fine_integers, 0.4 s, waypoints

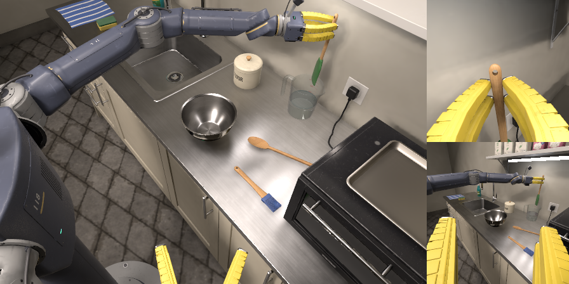R 386 -247 375, 33 94 -7, 94 -33 -9, 110. L 976 303 380, 95 -32 -3, -32 -95 0, 15. Camera 348 -449 943, 18 60 -78, 95 -30 -1
38605,-24699,37515,-15372,-9978,-13491,11011,97640,30343,37975,20807,-3390,20099,1470

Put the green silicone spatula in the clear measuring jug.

38630,-24663,37512,-15372,-9983,-13490,11020,99418,29941,28108,21482,-3455,19292,782
